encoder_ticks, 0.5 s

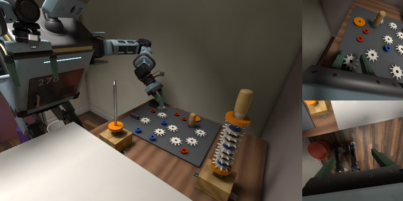R joints 147 45 -74 138 -54 98 -82, 291 -164 1007, 0 0 -100, 0 -100 0, 110. L joints 129 74 -115 132 -149 61 83, 522 338 812, 71 6 -71, 8 -100 0, 46. Torso joints 313. Base. Camera 903 -399 1208, -48 76 -43, 83 56 7
3720,2558,1203,3622,1431,3159,1119,110,3517,2889,741,3547,358,2739,2988,46,313,0,0,2048

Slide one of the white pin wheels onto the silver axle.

3721,2558,1203,3622,1431,3159,1119,110,3501,2869,752,3568,341,2816,3065,46,313,0,0,2048
